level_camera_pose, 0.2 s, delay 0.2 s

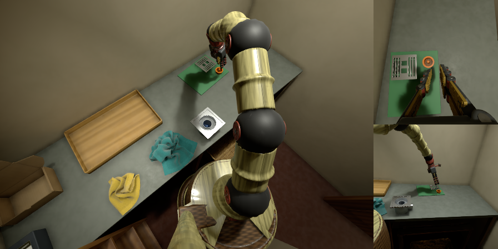R 219 775 787, 30 93 24, 69 -4 -72, 23. Base. Head -6 65. Camera 927, 0 91 42, 100 0 0
R555694447530593524569496428023 B500500500 E500500

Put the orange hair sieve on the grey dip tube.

R558702460506600506571500429023
